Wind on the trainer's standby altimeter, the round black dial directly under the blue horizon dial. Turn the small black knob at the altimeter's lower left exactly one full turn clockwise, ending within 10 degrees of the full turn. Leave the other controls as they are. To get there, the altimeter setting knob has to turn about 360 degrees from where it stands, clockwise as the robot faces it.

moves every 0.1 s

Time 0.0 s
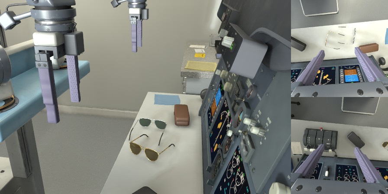C523 R461557364500600500518500598080e404463400 L491557500500600500518500598080e425463492

L500500500500500500460
L502503495499497498460
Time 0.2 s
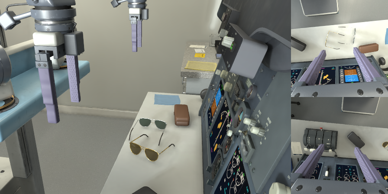C523 R461557364500600500518500598080e404463400 L491557500500600500518500598057e425463493

L504507488499493496460
L508514476497485492480
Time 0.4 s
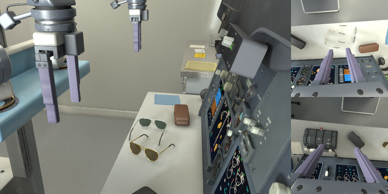C523 R461557364500600500518500598080e404463400 L492559498503600499514500599022e425463492

L512522463494477489500
L517528452490470487500
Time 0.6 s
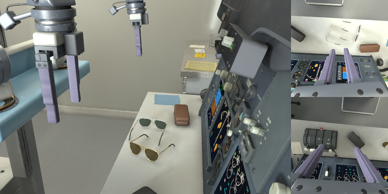C523 R461557364500600500518500598080e404463400 L494562491510599497500503600022e424463492

L519532445487465487500
L521534441485462488500
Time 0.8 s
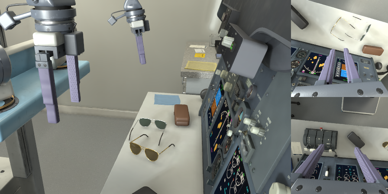C523 R461557364500600500518500598080e404463400 L498568482518598492480511597022e426463492

L521535440483460489500
L522535441481459490500
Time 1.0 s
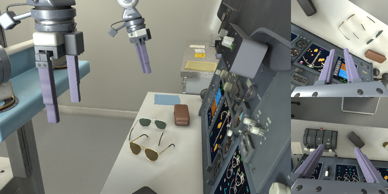C523 R461557364500600500518500598080e404463400 L501574472527596488460522589022e430463490

L523534442479459491500
L524532444479460492500
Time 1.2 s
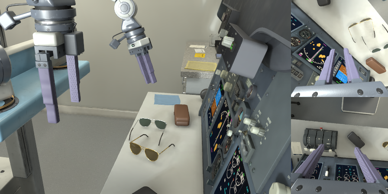C523 R461557364500600500518500598080e404463400 L505580462535593484442534574022e436465487

L524531447479461493500
L524530448478462493500
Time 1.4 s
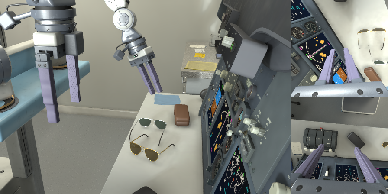C523 R461557364500600500518500598080e404463400 L509585454542589482429544554022e443467483

L526529448476462492500
L528528447473462491500
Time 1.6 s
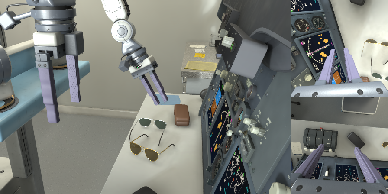C523 R461557364500600500518500598080e404463400 L514590445550585481421553531022e450470476

L530528448470462490500
L533527451468463489500
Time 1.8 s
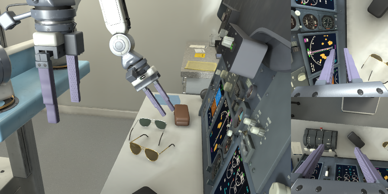C523 R461557364500600500518500598080e404463400 L519595437559578479421561503022e457476468

L535526454465463487500
L537524458462465485500
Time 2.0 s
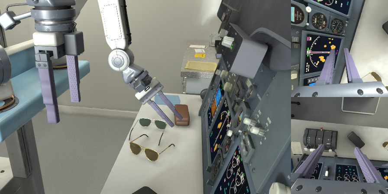C523 R461557364500600500518500598080e404463400 L525599429569569478428564474022e462483459

L539522462459466483500
L541519468457469482500
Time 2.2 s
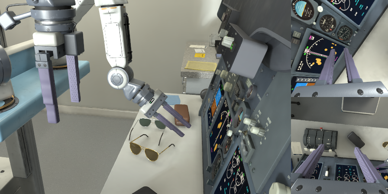C523 R461557364500600500518500598080e404463400 L529602424577560478438563453022e467493450

L541515475457472481500
L536510483460476482500
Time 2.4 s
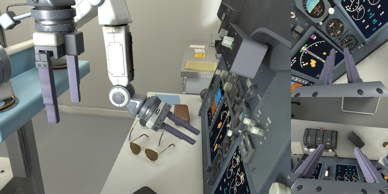C523 R461557364500600500518500598080e404463400 L538606418588543480458550425022e471504443

L527505490468482485500
L517502495477489489500
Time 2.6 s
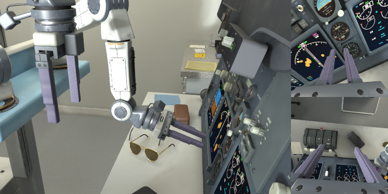C523 R461557364500600500518500598080e404463400 L542606417593531482470538412022e473513438

L509501499
L504500500495498497500
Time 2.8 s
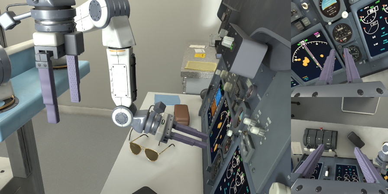C523 R461557364500600500518500598080e404463400 L544607417595527483474533409022e474517437

hold
hold
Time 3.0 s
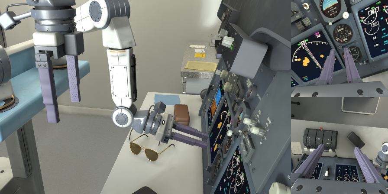C523 R461557364500600500518500598080e404463400 L544606417595526483475533409022e474517437

hold
L508503498
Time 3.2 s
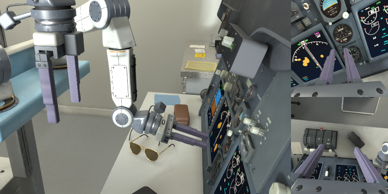C523 R461557364500600500518500598080e404463400 L544606417595526483475533409022e474517437

L515506496
L521508495
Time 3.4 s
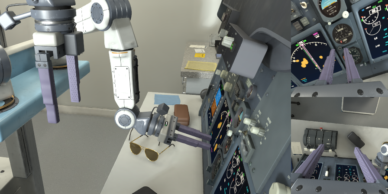C523 R461557364500600500518500598080e404463400 L547608416595526483475533409022e475519437

L521507495
L518505496
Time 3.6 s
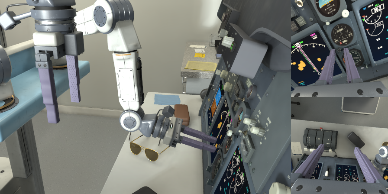C523 R461557364500600500518500598080e404463400 L550609415595526483475533409022e477520438

L514504498
L508502499
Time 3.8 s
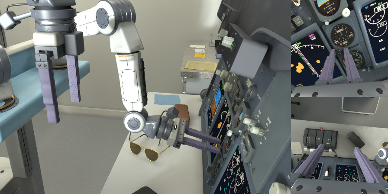C523 R461557364500600500518500598080e404463400 L553609415595526483475533409022e478522438

hold
hold
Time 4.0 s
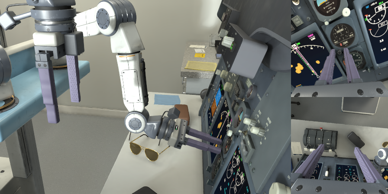C523 R461557364500600500518500598080e404463400 L553610415595526483475533409022e478522439

hold
L500500500500500500478
hold
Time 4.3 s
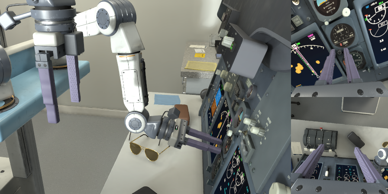C523 R461557364500600500518500598080e404463400 L553610415595526483475533409015e478522439

hold
hold
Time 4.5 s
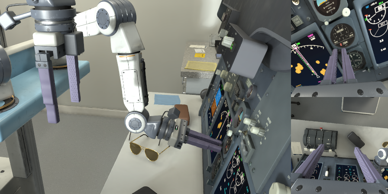C523 R461557364500600500518500598080e404463400 L553610414595526483475533409011e478522439

L500500500504501499500
L500500500522506496500
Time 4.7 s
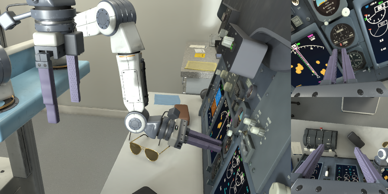C523 R461557364500600500518500598080e404463400 L553610414595526483474535410011e478522439

L500500500543512492500
L500500500560516489500
